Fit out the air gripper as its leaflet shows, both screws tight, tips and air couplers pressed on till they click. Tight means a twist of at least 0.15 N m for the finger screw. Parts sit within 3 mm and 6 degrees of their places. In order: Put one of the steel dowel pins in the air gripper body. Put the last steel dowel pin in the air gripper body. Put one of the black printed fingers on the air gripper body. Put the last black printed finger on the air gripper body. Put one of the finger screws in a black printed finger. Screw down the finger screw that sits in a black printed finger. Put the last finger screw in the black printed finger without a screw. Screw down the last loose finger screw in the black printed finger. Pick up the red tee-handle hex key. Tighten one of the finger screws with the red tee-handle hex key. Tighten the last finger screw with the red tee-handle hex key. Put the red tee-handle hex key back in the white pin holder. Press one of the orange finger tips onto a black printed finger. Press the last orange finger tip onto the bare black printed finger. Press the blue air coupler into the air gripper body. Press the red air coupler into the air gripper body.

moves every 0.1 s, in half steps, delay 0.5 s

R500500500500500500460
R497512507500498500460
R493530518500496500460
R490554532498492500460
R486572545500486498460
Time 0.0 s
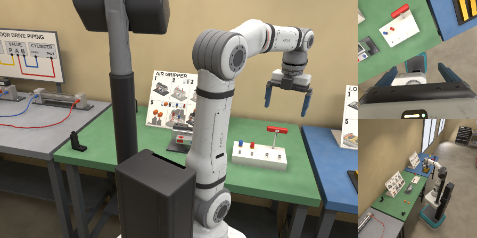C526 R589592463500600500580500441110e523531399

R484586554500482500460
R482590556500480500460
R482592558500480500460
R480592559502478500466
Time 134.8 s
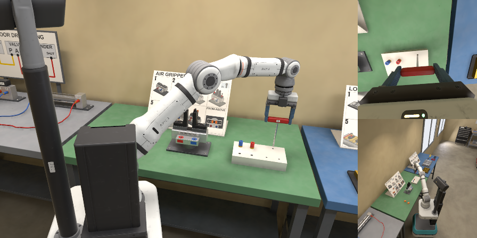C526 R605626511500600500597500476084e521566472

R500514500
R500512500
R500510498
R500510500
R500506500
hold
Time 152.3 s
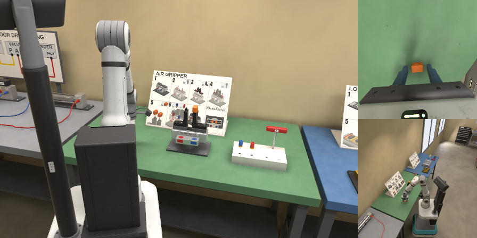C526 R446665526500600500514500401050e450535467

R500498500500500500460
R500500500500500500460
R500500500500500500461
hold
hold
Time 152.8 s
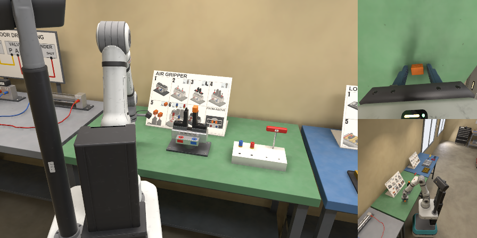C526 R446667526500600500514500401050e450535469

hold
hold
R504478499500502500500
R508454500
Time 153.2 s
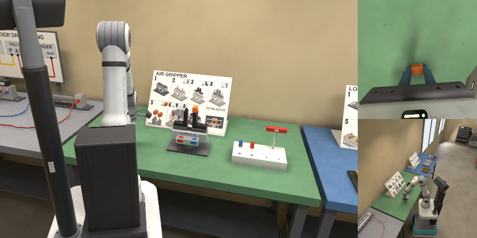C526 R446667526500600500514500401030e450535469

R524428500500506500500
R541418501500510500500
R559412501500514500500
R569416499500514500500
R576420502500514498500
R580424501498516498500
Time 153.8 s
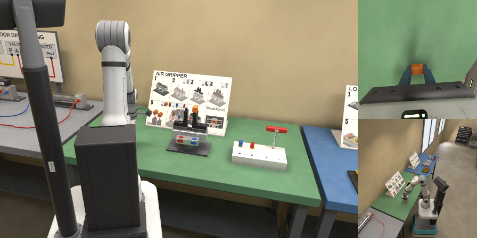C526 R447662526500600500513500401030e451534465

R584428503498516498500
R588432502500518498500
R590436502500518498500
R590438502500516498500
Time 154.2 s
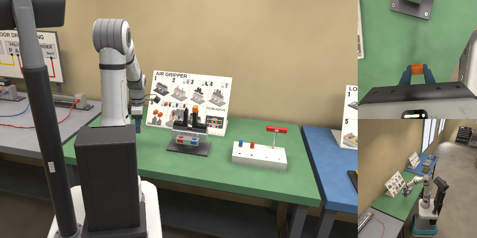C526 R458646526499600501505501400030e453532452

R592440503500514498500
R594444503500514498500
R594454501498514500500
R590464502498512500500
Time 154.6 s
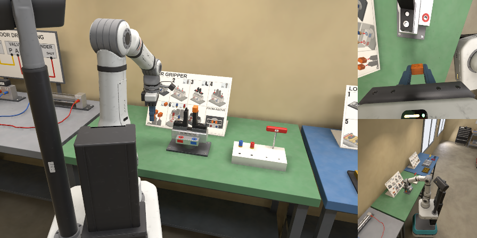C526 R474631527499600500494500400030e454531446

R574484502500510498500
R551500501500506498500
R526506499
R508504500
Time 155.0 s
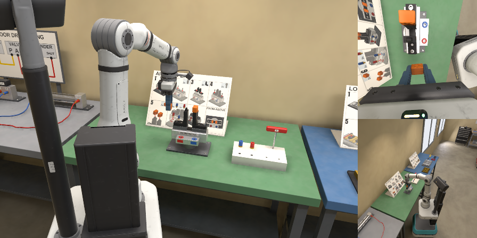C526 R493618527500600501483501401030e455531447

R500502502
hold
hold
hold
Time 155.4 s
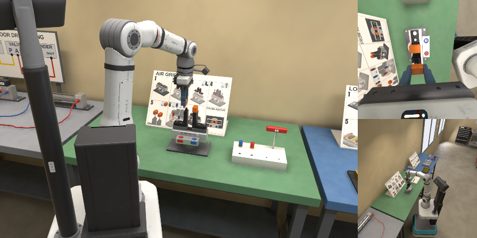C526 R508614527499600500476500403030e460532452

hold
R500506500500502500500
R502512500500504500500
R502514500500504500500
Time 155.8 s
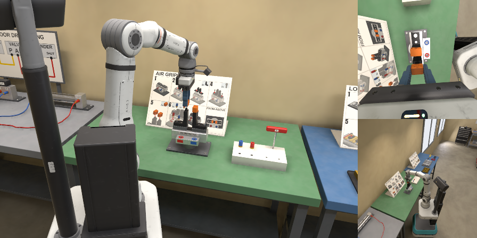C526 R509615528500600500476500403030e460532453

R502512500
R500512498
R500512498
hold
hold
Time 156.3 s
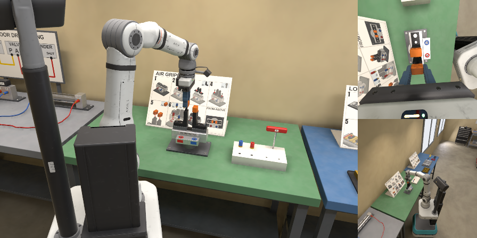C526 R509616528500600500474500403030e461532453

hold
R500508500
R500512500
R500516502
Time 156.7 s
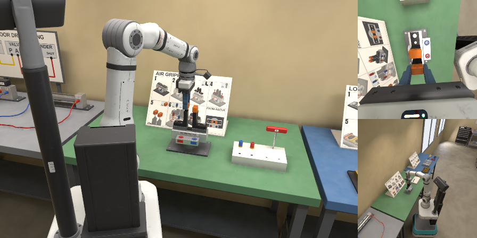C526 R509618527500600500474500404030e461532453

R500518502
R500518500
hold
hold
R500506500
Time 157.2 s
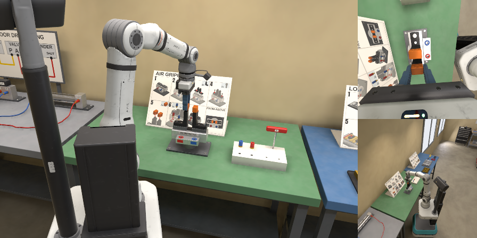C526 R509619527500600500474500404030e461532454

R500502500
R500500500
R500498500
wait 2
R500496500500500500515
R500496500500500500513
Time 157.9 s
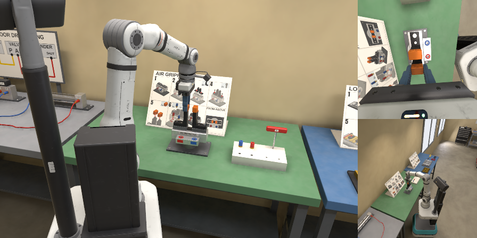C526 R509620527500600500474500404030e461532454

hold
R500498500
hold
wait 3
R502476500
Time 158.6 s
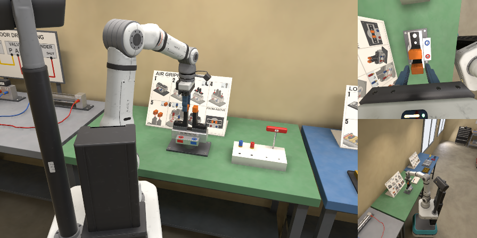C526 R509620527500600500474500404043e461532454

R506454499500496500491
R523444494499486496500
R543456488499476494500
R572476482499462492500
R594496478498452490500
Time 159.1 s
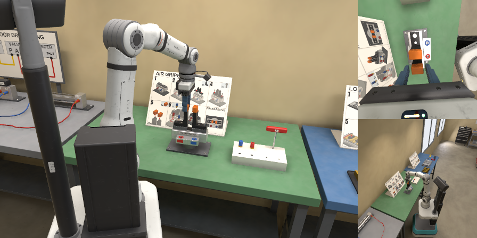C526 R509620527500600500474500404043e461532454

R607516476500442488500
R609530475501434486500
R607540476505428483500
R606546478507426482500
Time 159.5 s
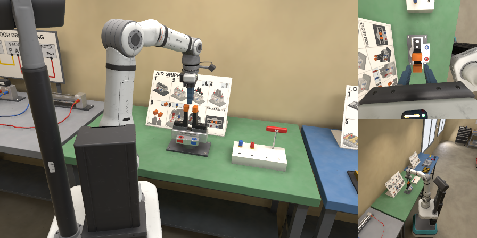C526 R515610526502600500485500401034e461532452

R600554479507424484500
R596562480510424486500
R588572483512426488500
R581578485512430488500
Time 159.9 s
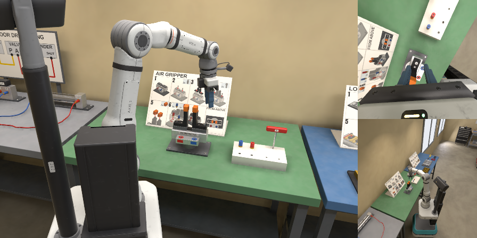C526 R536614521510599503527500404034e466533455

R569588489512436490500
R555596492511444494500
R534592496509458496500
R516580497507472497500
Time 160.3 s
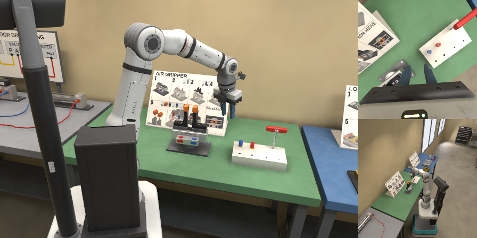C526 R556625517515597517572501431034e475535457

R502560500504486497500
R500544500
R500524500
R500508500
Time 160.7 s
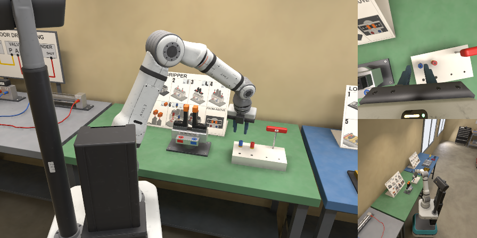C526 R569643515510595530594501467034e490541460

hold
hold
R500500500500500500466
hold
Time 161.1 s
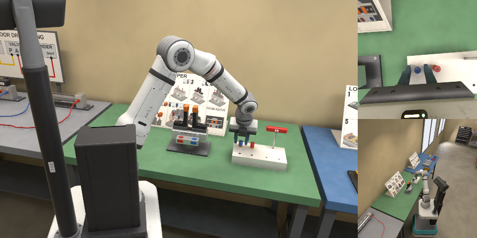C526 R570654515508594533597500476034e498545462

hold
hold
hold
hold
hold
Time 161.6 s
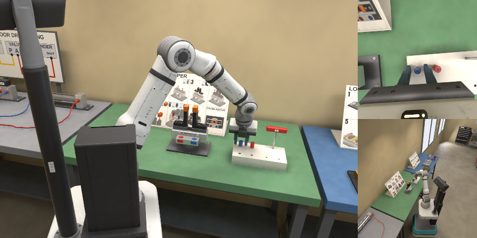C526 R570655515508594533597500476034e498545462

hold
R500480498
R495460495
R478444480
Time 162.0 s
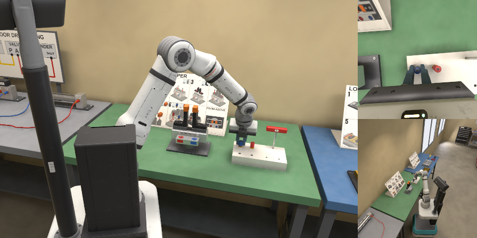C526 R570655515508594533597500476016e498545462

R457444465
R430448454
R410458452
R395466463
R388472478
R384480499
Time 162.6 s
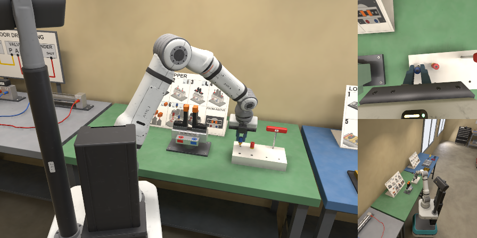C526 R569648514508594533597500476016e494542460

R383488516
R391498535
R401508547
R427518544
